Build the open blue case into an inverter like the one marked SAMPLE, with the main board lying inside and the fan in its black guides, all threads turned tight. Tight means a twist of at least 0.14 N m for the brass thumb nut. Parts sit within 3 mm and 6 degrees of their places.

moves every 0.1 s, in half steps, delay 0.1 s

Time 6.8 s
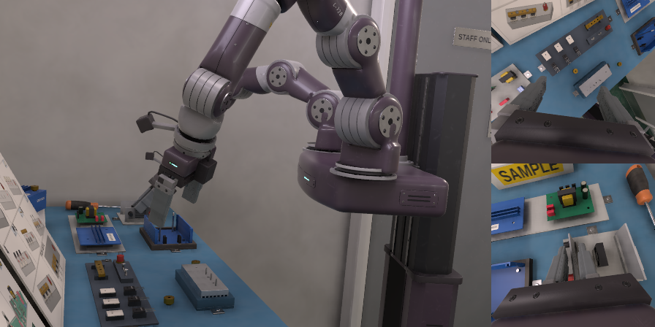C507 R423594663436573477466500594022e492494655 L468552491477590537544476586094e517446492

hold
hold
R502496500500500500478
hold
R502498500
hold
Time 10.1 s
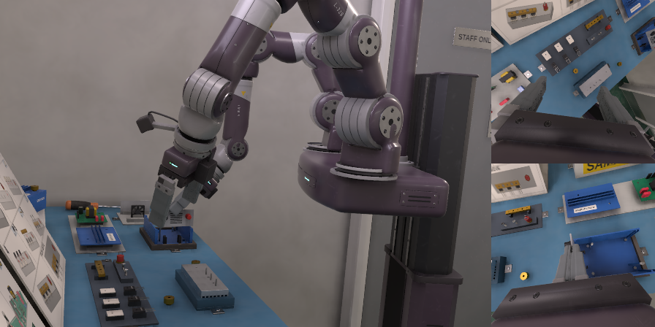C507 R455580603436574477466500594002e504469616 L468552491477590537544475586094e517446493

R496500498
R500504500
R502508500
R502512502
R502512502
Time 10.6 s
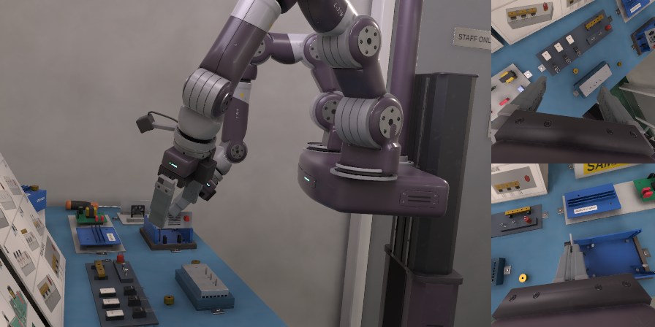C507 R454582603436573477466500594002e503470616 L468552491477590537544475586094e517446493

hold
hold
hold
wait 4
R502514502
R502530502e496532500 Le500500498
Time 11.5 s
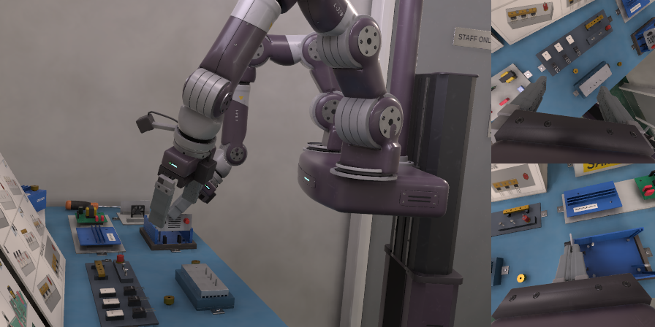C507 R454583603436573477466500594002e502472616 L468552491477590537544475586094e517446493

R502536502e502538500 Le498500500
R502532502e502536500 Le498500500
R502524502e496528500
R504516502e494518501
R502508502e498510500
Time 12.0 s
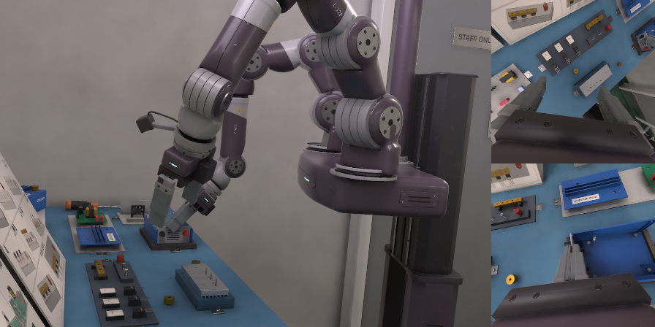C507 R454592603436573476466500594002e501481616 L468552491477590537544476586094e517446492

hold
hold
hold
R502500502500500500512
hold
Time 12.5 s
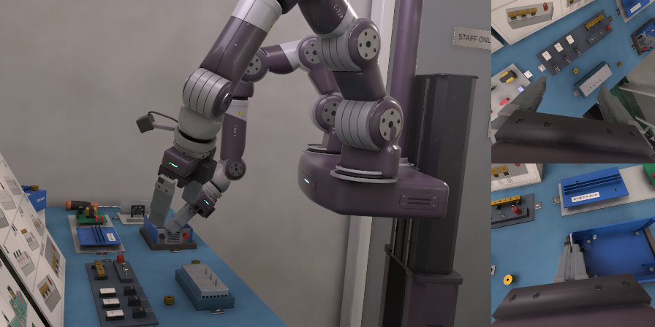C507 R454593603435573477466500594002e501482616 L468552491477590537544475586094e518446493

hold
hold
R502488500
R502470502
R494460519
R480464544
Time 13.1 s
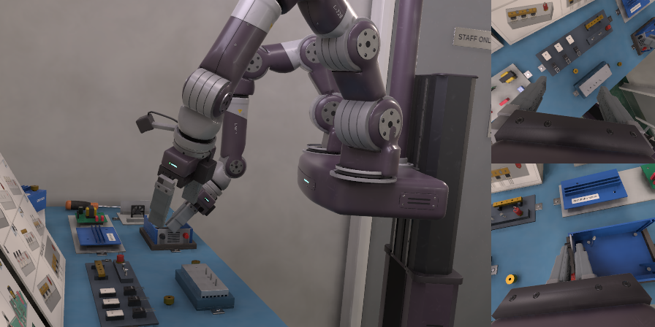C507 R454590603435573477466500594014e502479616 L468552491477590537544475586094e518446493

R467470568
R458476585
R457484591500500500512
R457488593
R457490593
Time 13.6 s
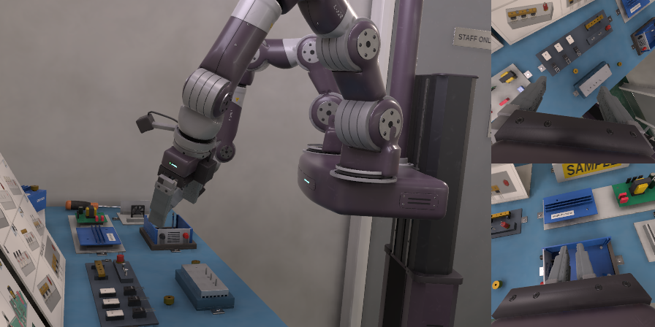C507 R445583622436573476466500594026e502474629 L468552491477590537544475586094e518446493

R455490593500500502500
R455492591
R455494591
R457496591500502502500
R457498591
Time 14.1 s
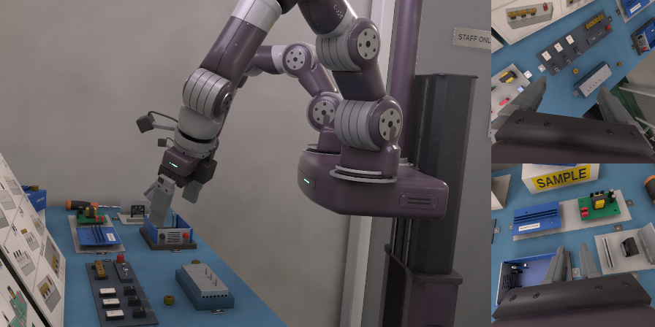C507 R433581647436573476465500594026e498477645 L468552491477590537544476586094e518446493

R455500591
R455502593
R457504591500500502500
R455508589
R461512574
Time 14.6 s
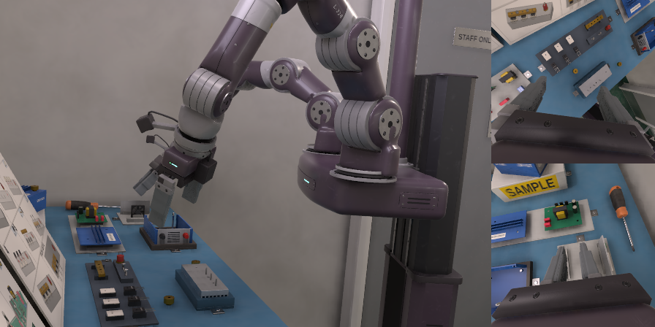C507 R420583673435572476466501594026e495489659 L468552491477590537544476586094e518446493

R473516551
R485514528
hold
R498498498
hold
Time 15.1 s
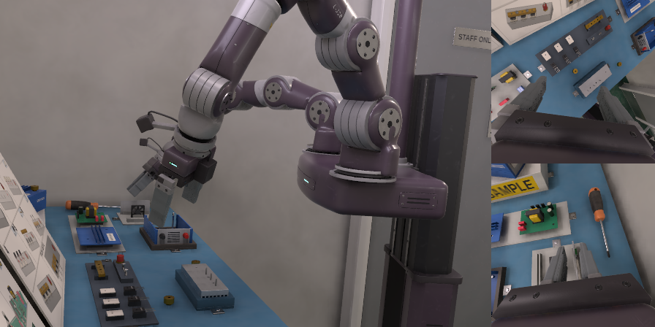C507 R414587686435572476466500594026e494502664 L468552491477590537544476586094e518446493

hold
hold
hold
R502496496
hold
hold
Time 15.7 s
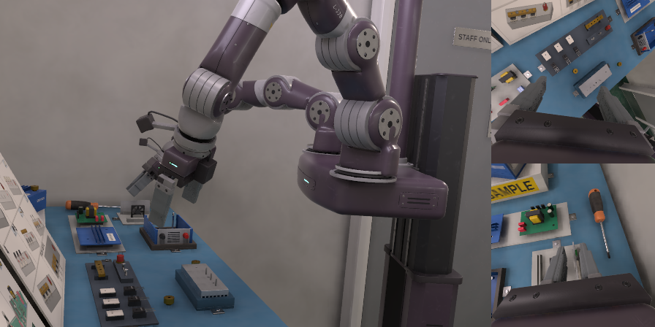C507 R414587686435572476466500594026e494502664 L468552491477590537544476586094e518446493

hold
R508516501
R513532505
R508534503
R502526502
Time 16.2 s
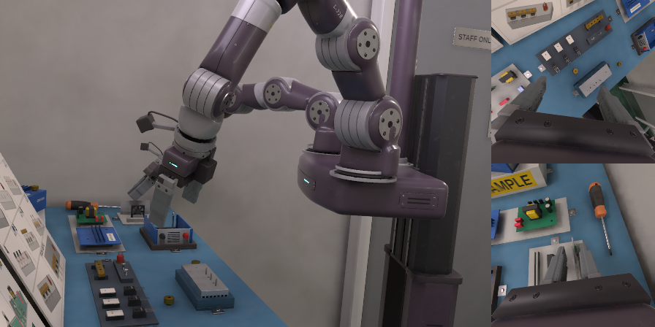C507 R415591686435572476466500594026e494505665 L468552491477590537544476586094e518446493

R502514500
hold
R502498498
hold
R502498498500502500474
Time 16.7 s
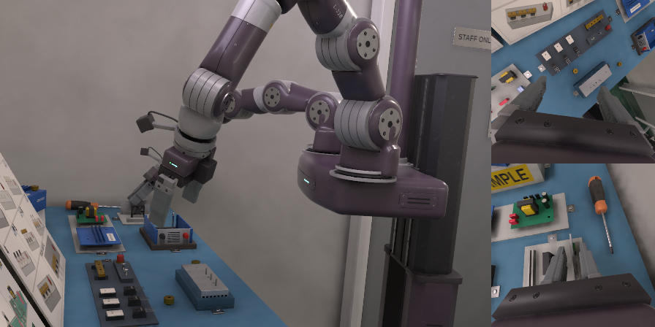C507 R415594686435572476466500594026e494509665 L468552491477590537544476586094e518446493

hold
hold
hold
R502494500
R504478498
R507460493
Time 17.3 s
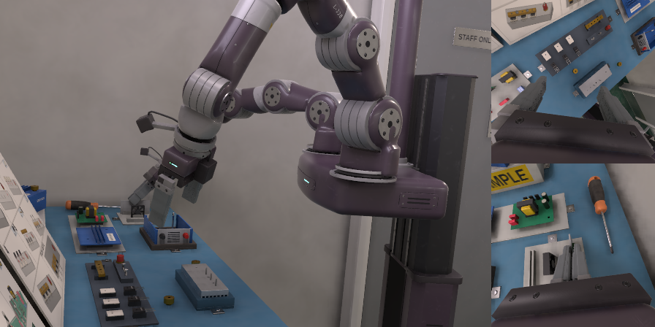C507 R415594686435572477467500594006e494508665 L468552491477590537544476586094e518446493

R519446472
R531442449
R543450429
R548462419500498498500
R552474414
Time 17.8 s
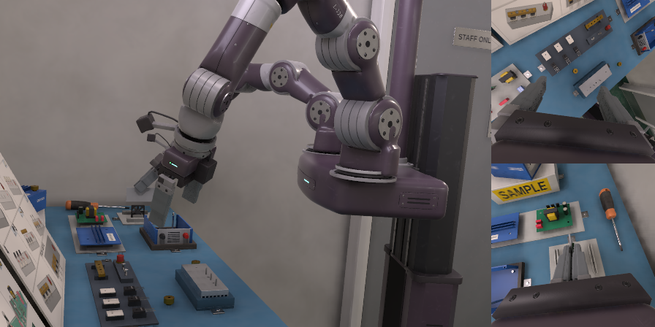C507 R422581675434572478468499595006e496489660 L468552491477590537544476586094e518446493

R554482412
R554488412
R554494412
R552500414
R550506417
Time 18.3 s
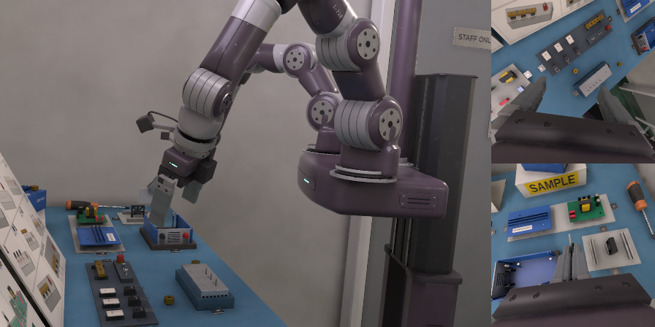C507 R435577651434572478467500594006e501474648 L468552491477590537544476586094e518446493

R538512436
R526516459
R514512481500500500500
hold
hold
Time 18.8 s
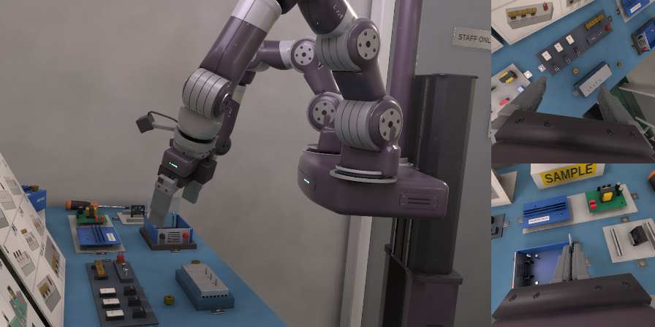C507 R442580639434572477467500594006e503473640 L468552491477590537544476586094e518446493

hold
hold
hold
R502498502
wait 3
R500498500
R496500500500498502500
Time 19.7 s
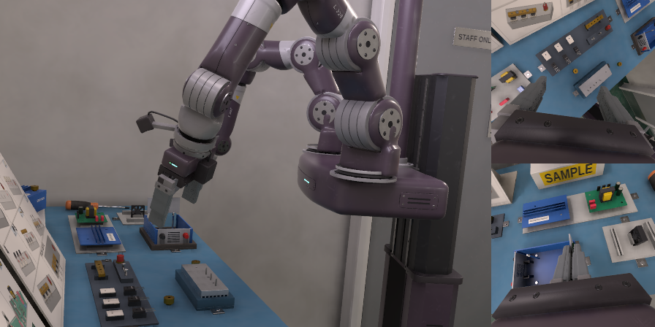C507 R442580639435572477467500594006e503474641 L468552491477590537544476586094e518446493

R498502500
R500504500
R502508500
R502512500
R502508500
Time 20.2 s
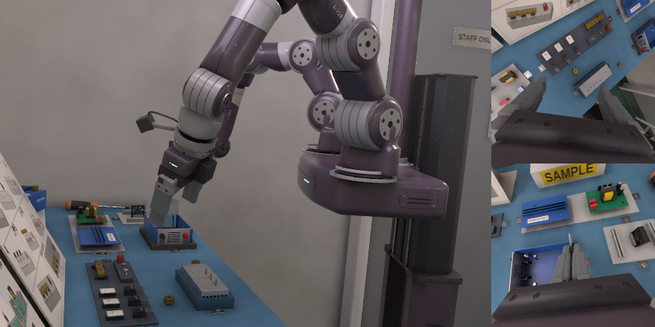C507 R442582639434572477466500594006e502475641 L468552491477590537544476586094e518446493

hold
hold
hold
R502514500
R502528500
R502534502
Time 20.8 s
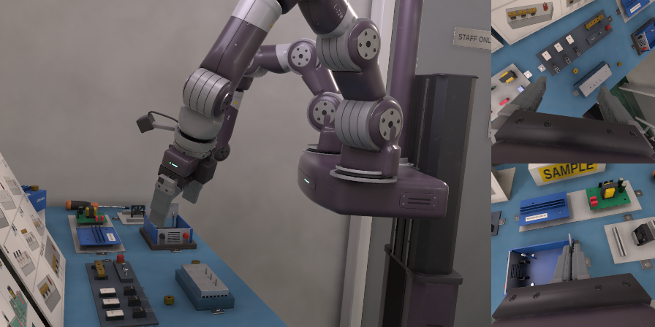C507 R442585639434572477466500594006e502478641 L468552491477590537544476586094e518446493

R502534502
R502526500
R502516500
R502506500
hold
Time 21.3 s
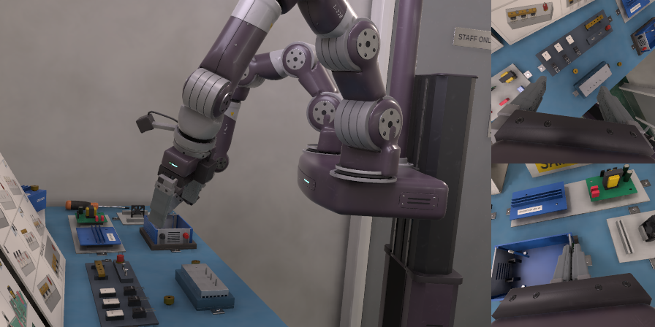C507 R442593639434572476466500594006e499485643 L468552491477590537544476586094e518446493

hold
R502498500500500500510
hold
hold
hold
R502488502
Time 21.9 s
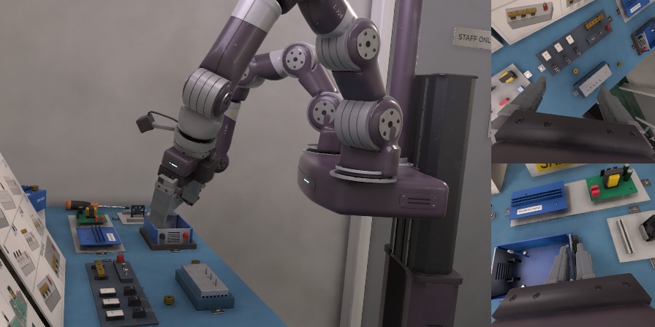C507 R442593639434572477466500594016e499485642 L468552491477590537544476586094e518446493

R504468502
R520458504502496496500
R550458513505486487500
R574468521510474479537
R587482524515462468500
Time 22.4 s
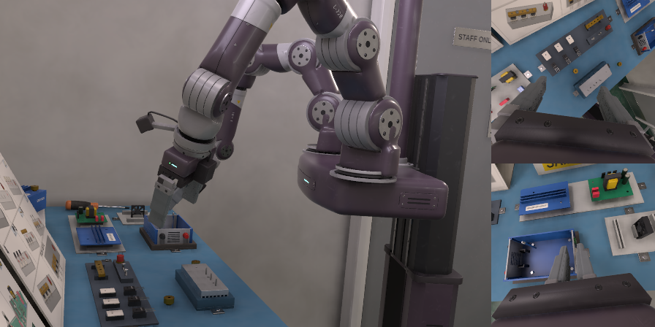C507 R449584641440576475460499591016e503476643 L468552491477590537544475586094e518446493

R593494527520454462500
R595500529526448461500
R595506529532448463500
R595508529535448466500
R597512529535450470500
